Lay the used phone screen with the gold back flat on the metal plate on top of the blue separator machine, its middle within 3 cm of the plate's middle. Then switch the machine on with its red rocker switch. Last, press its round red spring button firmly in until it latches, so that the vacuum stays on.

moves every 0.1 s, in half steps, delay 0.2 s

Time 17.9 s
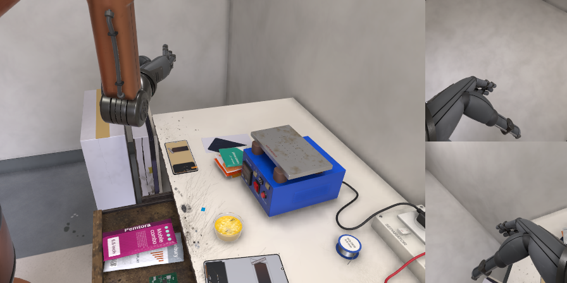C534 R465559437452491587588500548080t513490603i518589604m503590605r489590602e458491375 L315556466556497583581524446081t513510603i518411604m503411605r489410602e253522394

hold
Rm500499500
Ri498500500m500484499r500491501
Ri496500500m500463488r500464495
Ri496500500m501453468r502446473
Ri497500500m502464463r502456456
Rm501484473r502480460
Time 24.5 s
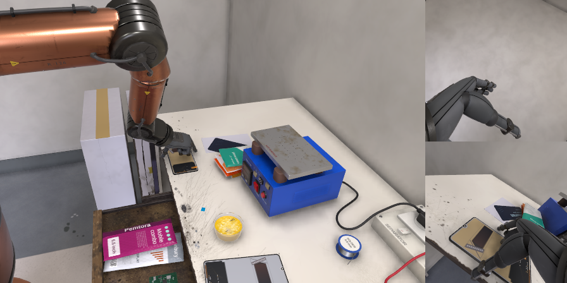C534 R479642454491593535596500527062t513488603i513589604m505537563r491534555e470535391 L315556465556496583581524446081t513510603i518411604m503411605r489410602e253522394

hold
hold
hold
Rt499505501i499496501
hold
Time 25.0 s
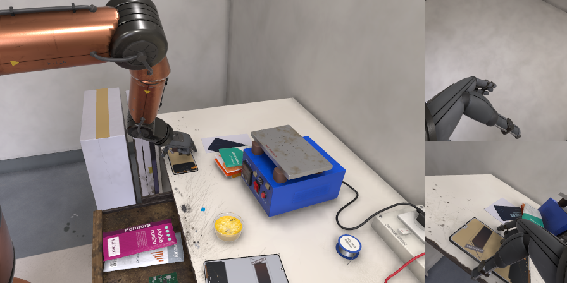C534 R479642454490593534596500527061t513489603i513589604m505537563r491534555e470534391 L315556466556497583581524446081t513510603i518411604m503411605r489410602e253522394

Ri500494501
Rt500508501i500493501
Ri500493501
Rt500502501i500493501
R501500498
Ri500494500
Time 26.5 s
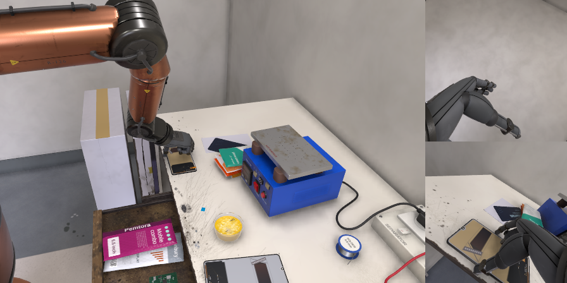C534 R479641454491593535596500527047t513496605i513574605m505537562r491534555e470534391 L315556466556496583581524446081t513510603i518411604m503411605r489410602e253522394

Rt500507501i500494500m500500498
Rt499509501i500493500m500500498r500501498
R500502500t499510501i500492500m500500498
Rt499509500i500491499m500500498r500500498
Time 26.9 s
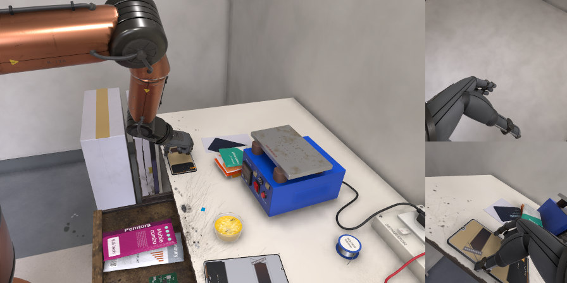C534 R479641454490593535596500527042t514499606i513571606m505537559r491535553e470533391 L315556466556496583581524446081t513510603i518411604m503411605r489410602e253522394

Rt499509500i500490499
R498494499t499510500i500489499m500500498
R498482499t500511500i501488499r500500499
R503460499t500513500i501486499r500501498
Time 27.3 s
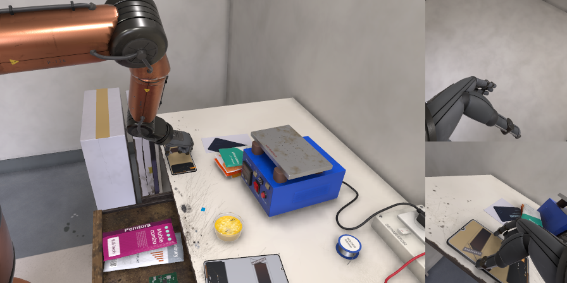C534 R479641454490593535596500527039t514502606i513570605m505537557r491535550e470533391 L315556466556496583581524446081t513510603i518411604m503411605r489410602e253522394

R505440498
R515420491t500516500i501484498m500501499
R527406484500498500500e486408472
R538406478t500518500i501482497m500501498r500500499e482408466
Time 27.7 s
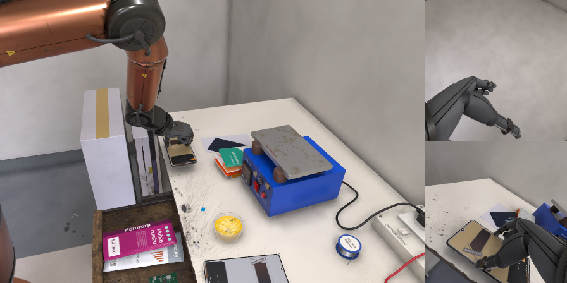C534 R480631454490593535596500527039t513502605i513570606m505537556r491536549e469525391 L315556466556496583581524446081t513510603i518411604m503411605r489410602e253522394

R548410475e476412465
R553416473500498500500e473422466
R560420468e472432465
R571434464500496500500e481450465
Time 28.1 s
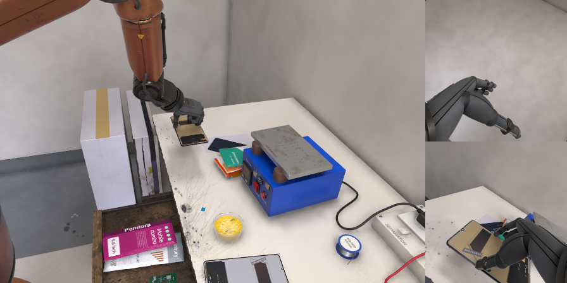C534 R489611449490593535596500528039t513501605i512569605m505538554r491536548e465506384 L315556466556496583581524446081t513510603i518411604m503411605r489410602e253522394

R580450459e493474462
R588470456499496502500e504498460
R594486452500496500500e515516461
R595496453500496500500e522530461
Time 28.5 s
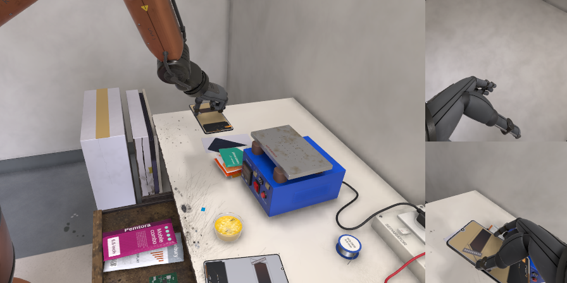C534 R505597441489593535595500530039t513501605i512569605m505538554r491536548e461495376 L315556466556496583581524446081t513510603i518411604m503411605r489410602e253522394

R595500453500496500500
R594502452500496500500
R594504452
R591514453501498498500
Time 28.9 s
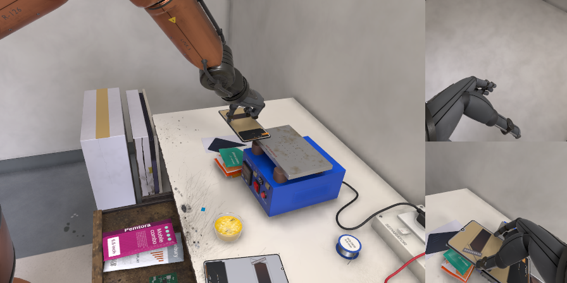C534 R526597430487593534594500534039t513501605i512569605m505538554r491536548e465501368 L315556466556497583581524446081t513510603i518411604m503411605r489410602e253522394

R587524458
R565526468500498500500
R539522480
R520512489
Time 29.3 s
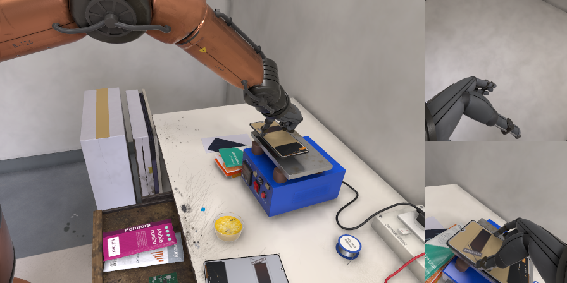C534 R545601420487593534594500535039t513501605i512569605m505538554r491536548e471514364 L315556465556497583581524446081t513510603i518411604m503411605r489410602e253522394

hold
hold
hold
hold
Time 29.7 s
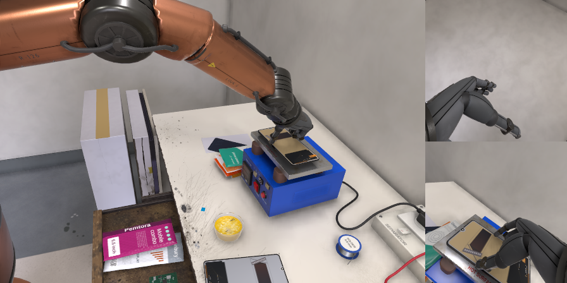C534 R549603418487593533593500536039t513501605i512569605m505538554r491536548e473521364 L315556466556497583581524446081t513510603i518411604m503411605r489410602e253522394

hold
R500504500
R500508500
R500510500
R500508500
R500508500
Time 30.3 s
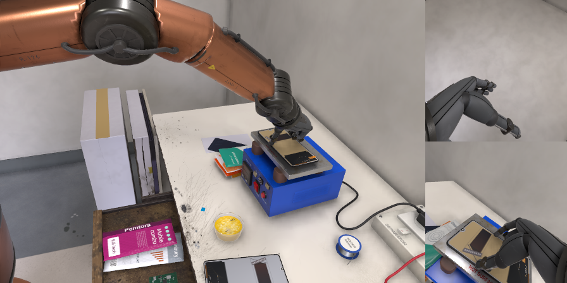C534 R549604418487593533593500536039t513501605i512569605m505538554r491536548e473521364 L315556466556497583581524446081t513510603i518411604m503411605r489410602e253522394

R500508500
R500498500
hold
R500500500
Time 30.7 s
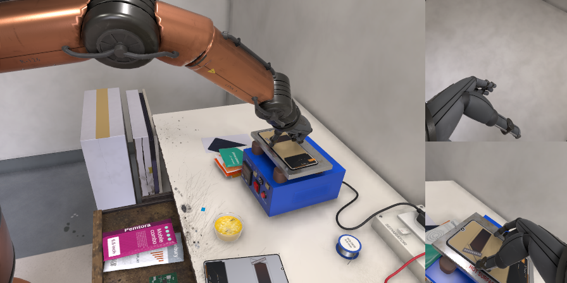C534 R549606418487593534593500536040t513501605i512569605m505538554r491536548e473523364 L315556466556496583581524446081t513510603i518411604m503411605r489410602e253522394

hold
hold
hold
R500498500t500520500i502482498m500500499r500501499
Rt500516500i502487499m500499501r500500501
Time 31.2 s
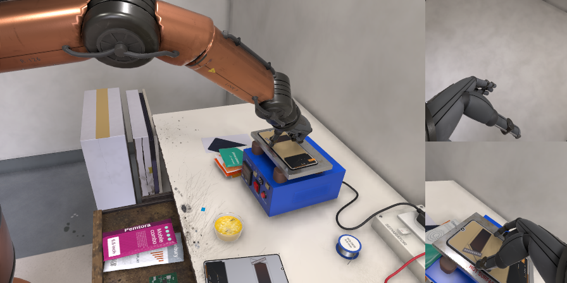C534 R549606418487593533593500536040t513501605i512569605m505538554r491536548e473522364 L315556466556497583581524446081t513510603i518411604m503411605r489410602e253522394

Rt500506500i501499501m500499504r500499504
R500496500t500498499i500509500m500499508r500497506
Rt499495499i499511499m500500507r500498506
Ri499510499m500500505r500499505
R498496499
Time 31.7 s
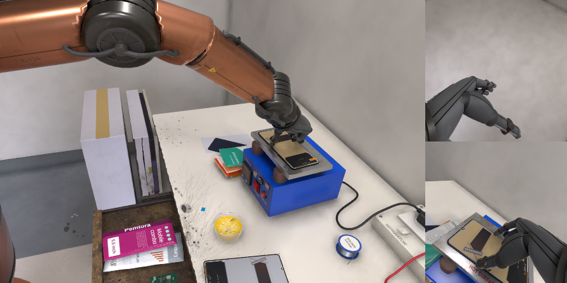C534 R549605418487593533593500536038t513503605i513572606m505537557r491534551e473522364 L315556466556497583581524446081t513510603i518411604m503411605r489410602e253522394

R498492499t500499500i500501500
R500486500
R496480498501502498500
R477474492500506496500
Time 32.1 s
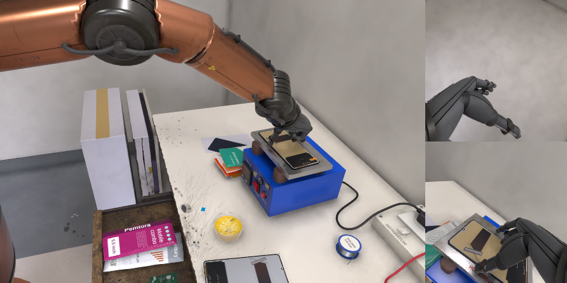C534 R549604418487593533593500536049t512497604i512582605m505537562r491533556e473521364 L315556466556497583581524446081t513510603i518411604m503411605r489410602e253522394

R455472482501512492500
R429482473504520486500
R412498467504526482500
R405512467502528481500e476456465
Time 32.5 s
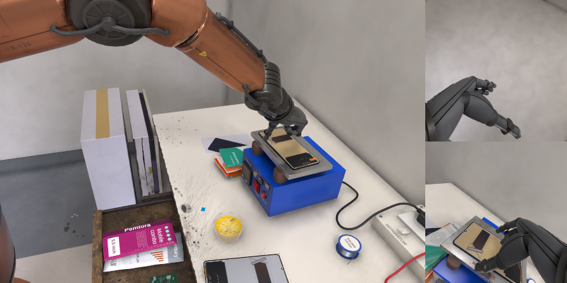C534 R544599416492594535595497531048t513498605i512581605m505537562r491533556e470512360 L315556466556497583581524446081t513510603i518411604m503411605r489410602e253522394

R407522468502528481500e485470494
R415530471504528480500e496488514
R423536472504528480500e509512530
R436544476504528480500e520534539
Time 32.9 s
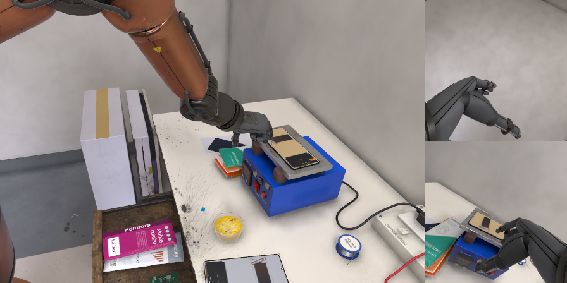C534 R525601409513592536598482510048t513498605i512581605m505537562r491533556e466502352 L315556465556496583581524446081t513510603i518411604m503411605r489410602e253522394

R447552481503530479500e529558548
R458560486503530479500e532580551
R465564489503528479500e530596546
R475554491502522486500
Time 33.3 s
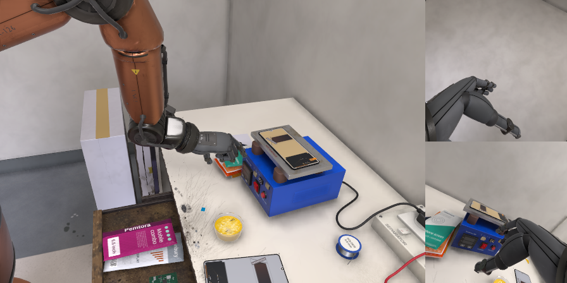C534 R511610404535588534594467489048t513498605i512581605m505537562r491533556e469509360 L315556466556496583581524446081t513510603i518411604m503411605r489410602e253522394

R485538494500516489500
R493520497501510494500
hold
hold
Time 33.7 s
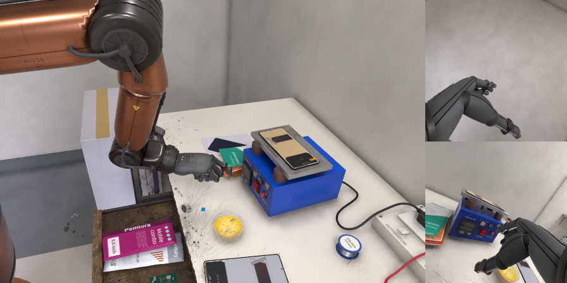C534 R506622402550582528586457473048t513498605i512581605m505537562r491533556e474526367 L315556466556497583581524446081t513510603i518411604m503411605r489410602e253522394

hold
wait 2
R502498501
hold
hold
